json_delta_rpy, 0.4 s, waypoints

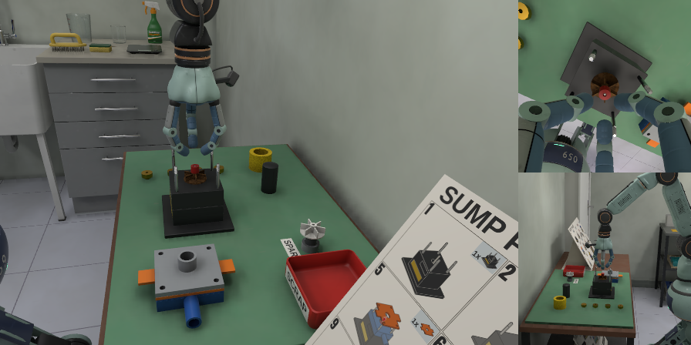R 398 41 162, 0 0 -100, 0 -100 0, 26, tips 0 -22 146, 18 10 146, -19 11 146. Base. Camera 331 -611 435, 26 86 -45, 96 -26 6

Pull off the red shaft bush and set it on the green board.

{"arm": {"position": {"x": -0.4, "y": -0.7, "z": -34.8}, "grip": 0.17, "thumb": {"thumb_x": 0.0, "thumb_y": 0.5, "thumb_z": 1.1}, "index": {"index_x": -0.5, "index_y": 0.1, "index_z": 1.1}, "middle": {"middle_x": 0.1, "middle_y": -0.1, "middle_z": 1.1}}}
